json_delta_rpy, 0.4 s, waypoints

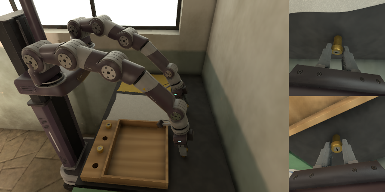R 653 -315 46, 22 -4 -97, 20 98 0, 29. L 680 -19 50, 44 -14 -89, 31 95 0, 29. Base. Camera 542 -785 687, -10 79 -61, 99 11 -2

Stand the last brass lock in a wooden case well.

{"right": {"position": {"x": -53.0, "y": -14.6, "z": 71.3}, "rotation": {"roll": 0.7, "pitch": -0.1, "yaw": -6.9}, "grip": 0.25}, "left": {"position": {"x": -46.4, "y": -31.5, "z": 65.9}, "rotation": {"roll": 1.6, "pitch": -0.7, "yaw": -7.2}, "grip": 0.25}, "base": {"forward": 0.1, "left": -0.1, "turn_left": 0.0}}
